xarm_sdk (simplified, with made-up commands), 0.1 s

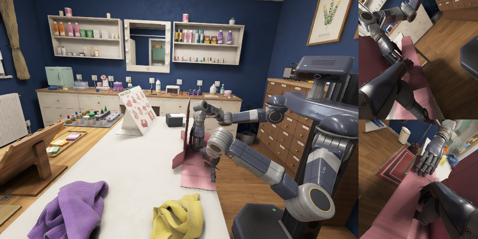R 548 -29 817, 2 0 -100, 13 99 1, 28, tips 12 27 123, 20 70 125, 4 71 125, -12 73 122, -27 75 109. L 515 164 816, 6 -6 -100, 6 100 -6, 96, tips 15 37 106, 21 -129 107, 5 -135 106, -11 -137 99, -31 -125 83. Base. Camera 667 797 1251, 0 -95 -32, -100 -1 5
right.set_servo_cartesian([547.7, -28.6, 816.8, 179.7, 1.0, 172.5])
right.set_gripper_position(248)
right.move_thumb(11.9, 27.5, 123.2)
right.move_index(20.0, 69.7, 124.5)
right.move_middle(3.9, 71.3, 124.9)
right.move_ring(-12.4, 72.9, 121.9)
right.move_little(-27.5, 74.8, 109.1)
left.set_servo_cartesian([515.5, 163.8, 815.7, -176.6, 3.7, 176.5])
left.set_gripper_position(850)
left.move_thumb(15.0, 36.5, 106.2)
left.move_index(21.0, -129.4, 107.4)
left.move_middle(4.6, -135.1, 105.5)
left.move_ring(-11.0, -137.2, 99.2)
left.move_little(-30.8, -125.4, 82.9)
base.move(0.0, 0.0, 0.0)

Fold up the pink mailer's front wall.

right.set_servo_cartesian([548.0, -30.3, 804.9, 180.4, 0.0, 172.7])
right.set_gripper_position(304)
right.move_thumb(15.4, 22.7, 124.1)
right.move_index(21.1, 71.2, 124.9)
right.move_middle(4.0, 71.9, 125.3)
right.move_ring(-12.5, 72.8, 121.9)
right.move_little(-27.9, 75.2, 109.0)
left.set_servo_cartesian([524.2, 170.2, 787.4, -186.0, -0.1, 181.2])
left.move_thumb(14.9, 36.5, 106.2)
left.move_index(20.9, -129.1, 107.3)
left.move_middle(-6.8, -110.2, 116.4)
left.move_ring(-29.0, -107.2, 116.2)
left.move_little(-31.0, -126.0, 83.0)
base.move(0.1, 0.1, 0.0)
